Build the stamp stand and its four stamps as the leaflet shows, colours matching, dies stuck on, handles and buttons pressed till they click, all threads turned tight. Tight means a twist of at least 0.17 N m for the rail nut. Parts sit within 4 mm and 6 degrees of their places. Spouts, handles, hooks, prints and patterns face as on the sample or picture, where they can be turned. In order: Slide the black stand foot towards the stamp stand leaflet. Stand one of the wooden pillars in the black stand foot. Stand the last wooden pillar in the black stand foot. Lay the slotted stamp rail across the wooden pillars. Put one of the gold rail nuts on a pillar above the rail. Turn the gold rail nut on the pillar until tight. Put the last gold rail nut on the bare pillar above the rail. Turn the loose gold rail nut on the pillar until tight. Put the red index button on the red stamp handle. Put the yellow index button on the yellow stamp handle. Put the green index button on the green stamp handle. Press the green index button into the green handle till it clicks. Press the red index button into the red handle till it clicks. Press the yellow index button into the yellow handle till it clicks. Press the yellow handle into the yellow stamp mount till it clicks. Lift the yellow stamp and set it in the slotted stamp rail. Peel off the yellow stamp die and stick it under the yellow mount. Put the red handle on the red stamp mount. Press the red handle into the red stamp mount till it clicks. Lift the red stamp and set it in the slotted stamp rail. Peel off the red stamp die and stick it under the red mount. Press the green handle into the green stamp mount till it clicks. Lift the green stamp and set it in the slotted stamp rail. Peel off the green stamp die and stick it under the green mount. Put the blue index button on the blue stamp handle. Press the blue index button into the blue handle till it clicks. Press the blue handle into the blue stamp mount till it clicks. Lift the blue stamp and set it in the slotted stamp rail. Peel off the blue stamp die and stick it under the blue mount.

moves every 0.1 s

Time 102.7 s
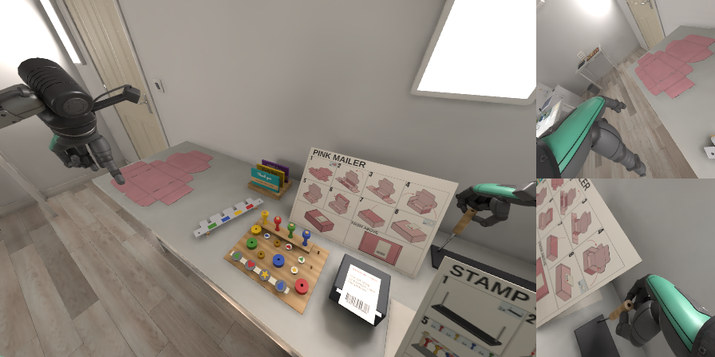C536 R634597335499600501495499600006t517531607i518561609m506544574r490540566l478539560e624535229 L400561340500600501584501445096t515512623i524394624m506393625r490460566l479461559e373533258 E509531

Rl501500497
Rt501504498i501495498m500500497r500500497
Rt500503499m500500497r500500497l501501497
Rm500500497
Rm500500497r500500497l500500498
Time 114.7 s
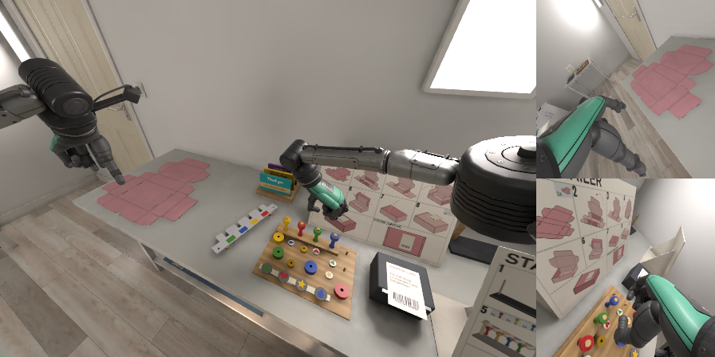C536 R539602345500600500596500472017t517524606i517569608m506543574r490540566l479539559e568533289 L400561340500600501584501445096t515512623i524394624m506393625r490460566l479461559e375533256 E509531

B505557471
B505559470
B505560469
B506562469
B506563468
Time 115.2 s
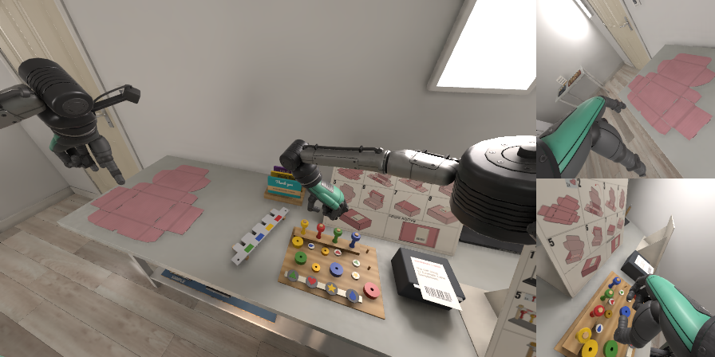C536 R539602345500600500596500472017t517524606i517569608m506543574r490540566l479539559e569533289 L400561340500600501584501445096t515512623i524394624m506393625r490460566l479461559e376533256 E509531

B505563468
B505563468
B506564468
B506564468
B506563468
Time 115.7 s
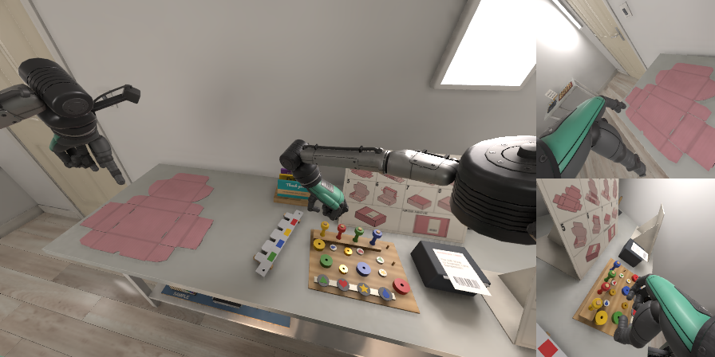C536 R539602345500600500596500472017t517524606i517569608m506543574r490540566l479539559e569533289 L400561340500600501584501445096t515512623i524394624m506393625r490460566l479461559e376533256 E509531

B505561469
B505559470
B505557471
B505555472
B504553473
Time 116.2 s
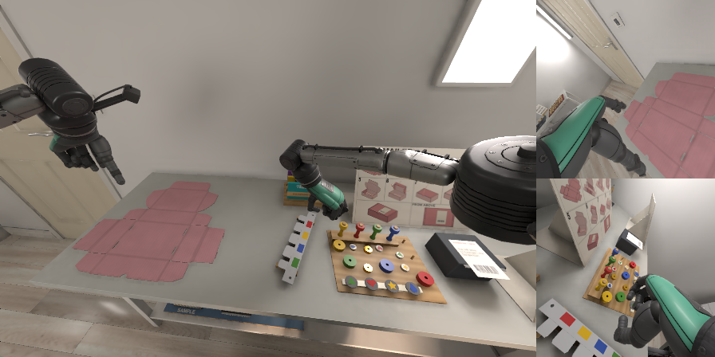C536 R539602345500600500596500472017t517524606i517569608m506543574r490540566l479539559e569533289 L400561340500600501584501445096t515512623i524394624m506393625r490460566l479461559e376533256 E509531

B504550475
B504547476
B504543478
B503539480
B503535482
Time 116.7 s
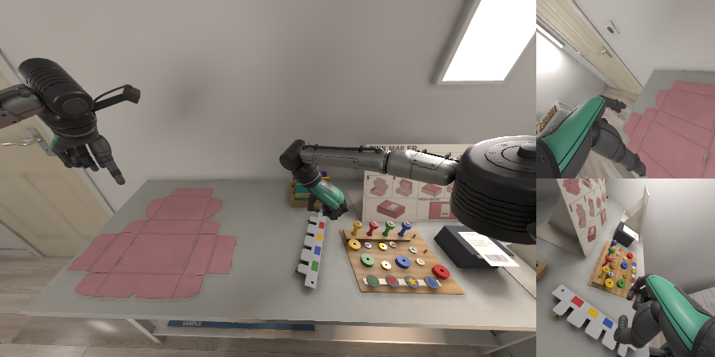C536 R539602344500600499596500472017t517524606i517569608m506543574r490540566l479539559e568533289 L400561340500600500584500445096t515512623i524394624m506393625r490460566l479461559e375533257 E509531

B502532484
B502528486
B501523489
B501518491
B501513493
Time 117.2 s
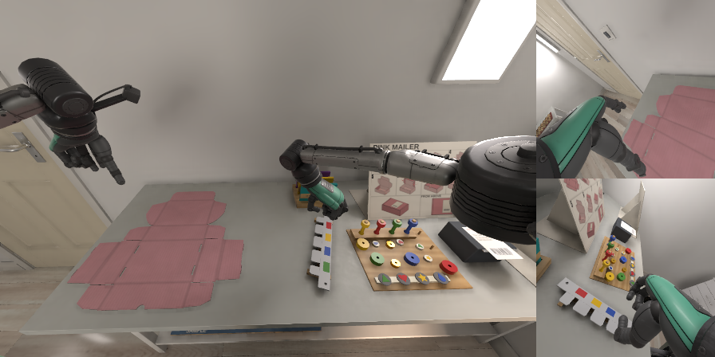C536 R539602344500600499596500472017t517524606i517569608m506543574r490540566l479539559e567533289 L400561340500600501584500445096t515512623i524394624m506393625r490460566l479461559e374533257 E509532

B501508496
hold
hold
R501499499
hold
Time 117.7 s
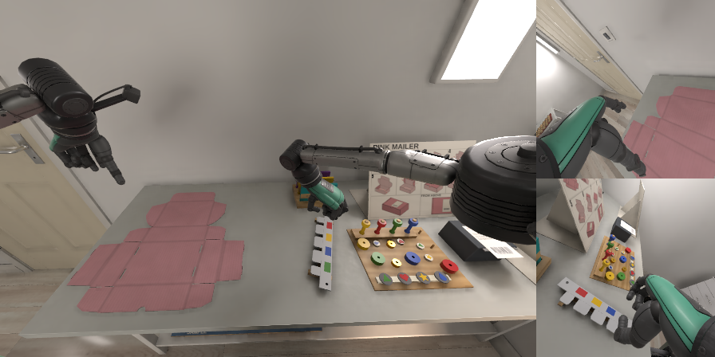C536 R539602344500600499596500472017t517524606i517569608m506543574r490540566l479539559e566533289 L400561340500600501584501445096t515512623i524394624m506393625r490460566l479461559e373533258 E509531

hold
hold
Rt500500501i500501501
Rt501495508i500508510m499501510
Rt502483516i501521517m499511531
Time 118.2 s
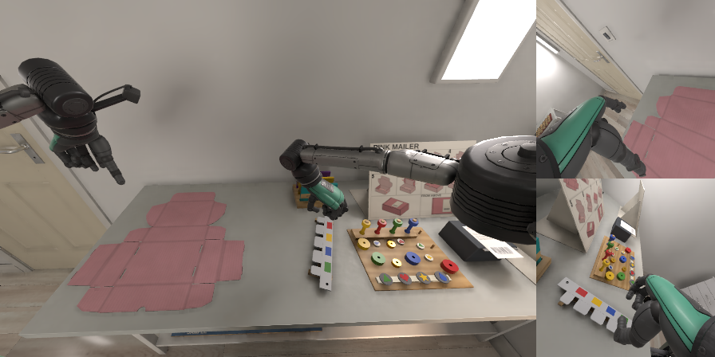C536 R539602344500600499596500472023t517521612i517575615m506543581r490540566l479539559e566533289 L400561340500600501584501445096t515512623i524394624m506393625r490460566l479461559e373533258 E509531

Rt501472516i505530514m499540547
Rt500471508i505525505m501553538
Rt498482501i503509500m501543518
Rt497492498i503504499m501528502
hold
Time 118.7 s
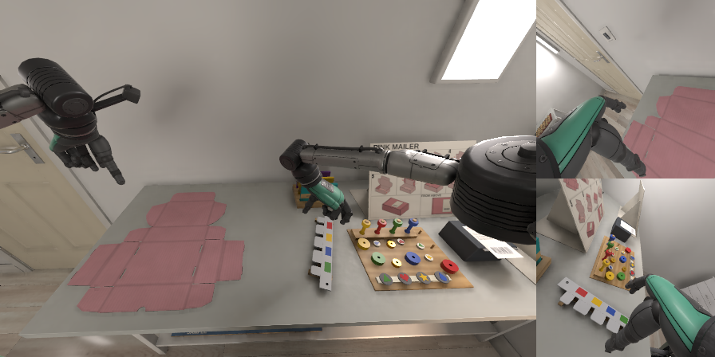C536 R539602344500600499596500472096t516489623i523605625m506602626r490540566l479539559e566533289 L400561340500600501584501445096t515512623i524394624m506393625r490460566l479461559e373533258 E509531

hold
hold
Rt500499500
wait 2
R501505500t500507502i500498501m500498500
R501513500t500511502i500493501m500493500
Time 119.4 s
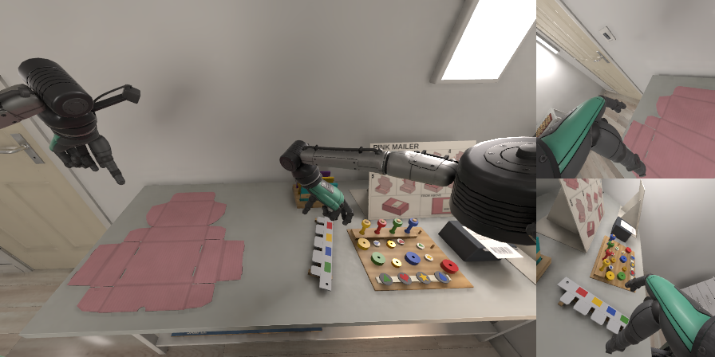C536 R539604345500600499596500472096t515491624i524604625m506605625r490540566l479539559e566534289 L400561340500600501584501445096t515512623i524394624m506393625r490460566l479461559e373533258 E509531

R502525500500501500500t500509501i500489501m500488500
R504534500t500505500i500494500m500490500
R505538500501501500500t500503500i500496500m500495500
R503534500501501500500t500507500i500497500m500497500
R502524500t500522501i499489501m500490500r500501498l500501498
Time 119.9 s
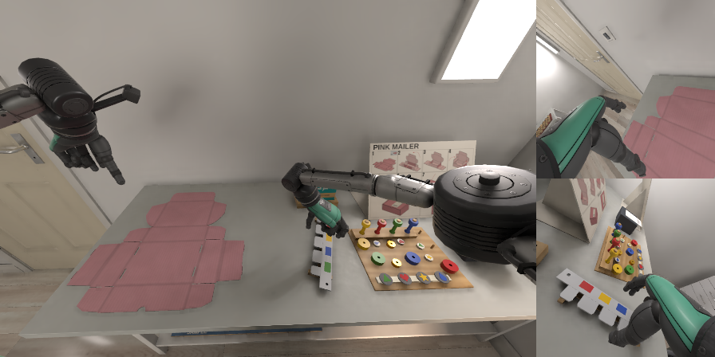C536 R541621345500600500595500470075t515503625i524593626m506593625r490540566l479539559e565543289 L400561340500600501584501445096t515512623i524394624m506393625r490460566l479461559e373533258 E509531

R501514500t500504500i500498500m500497500r500500501l501500500
R501506500t500493499i500502499m500502500r500500501l500500501
Ri501505499
Rm500503500
Rt500498500
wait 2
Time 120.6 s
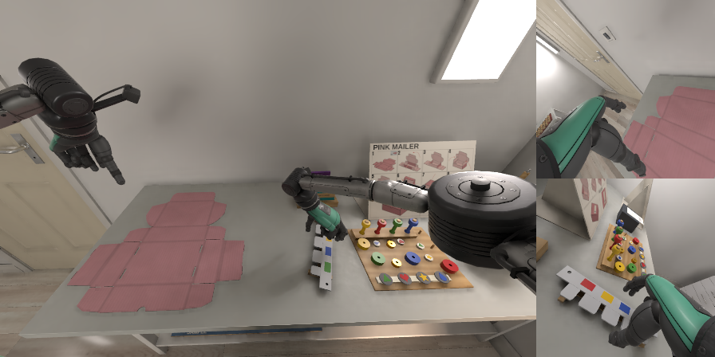C536 R541623345500600500595500470078t515500624i524593625m506593625r490540566l478539560e564545289 L400561340500600501584501445096t515512623i524394624m506393625r490460566l479461559e373533258 E509531

hold
R502506499e499500500
R504513498e499503500
R506520498
R507524498
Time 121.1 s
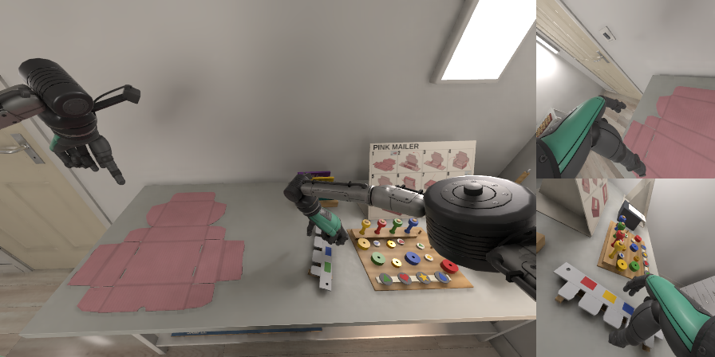C536 R543630344500600500595500470078t515500624i524593625m506593625r490540566l478539560e564547289 L400561340500600501584501445096t515512623i524394624m506393625r490460566l479461559e373533258 E509531

R506520499
R503515499
R501511500
R500511499
R500510500
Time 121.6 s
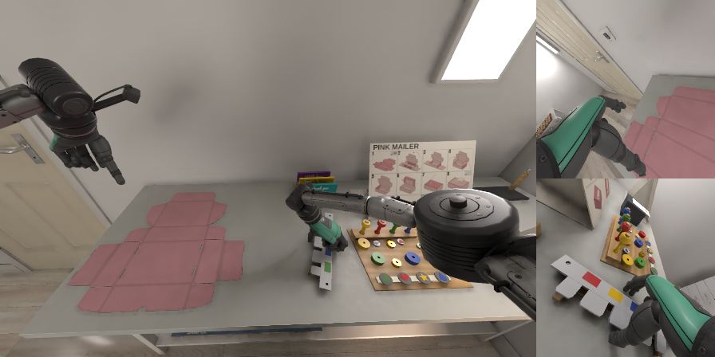C536 R544637344500600500595500470078t515500624i524593625m506593625r490540566l478539560e562552288 L400561340500600501584501445096t515512623i524394624m506393625r490460566l479461559e373533258 E509531

R500508500
R500505500
hold
hold
hold
R500500500
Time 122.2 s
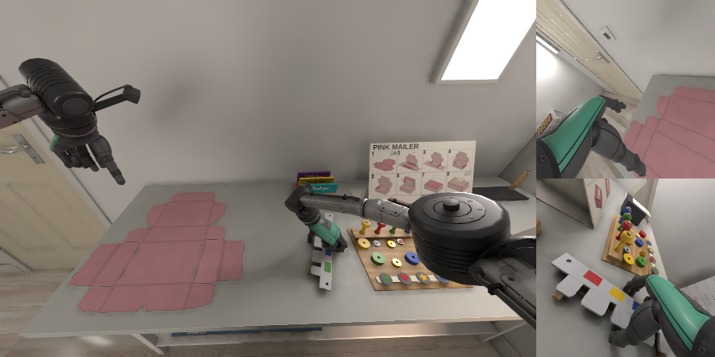C536 R544638344501600500595499470077t515500624i524593625m506593625r490540566l478539560e561553289 L400561340500600501584501445096t515512623i524394624m506393625r490460566l479461559e373533258 E509531

R500496499
R500493500m500501501
R500492500500500501500
hold
Rm500499500
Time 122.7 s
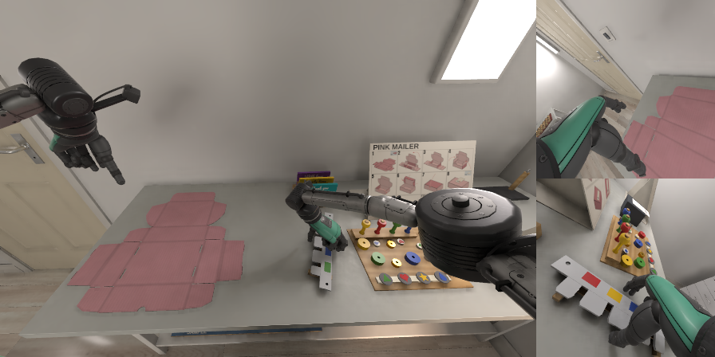C536 R544636344500600500595500470078t515500624i524593625m506593626r490540566l478539560e563552289 L400561340500600501584501445096t515512623i524394624m506393625r490460566l479461559e373533258 E509531

R500499500
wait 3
Rt500505500i500494500m500495500
hold
Rt500505500i500494500m500495500
Rt500505500i500494500m500495500
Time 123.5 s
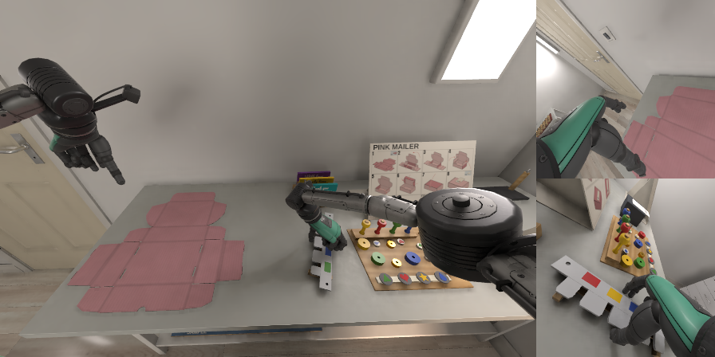C536 R544636344500600500595500470066t515506624i524587625m506588626r490540566l478539560e563552288 L400561340500600501584501445096t515512623i524394624m506393625r490460566l479461559e373533258 E509531

Rt500505500i500494500m500495500
Rt500505500i500494500m500495500
Rt500505500i500494500m500495499
Rt500499500i499500500m500495499
Rm500498500
Rt500511500i499495500m500496500r500500499l501500499
Rt501524497i500489499m500491498r500500497l501500497
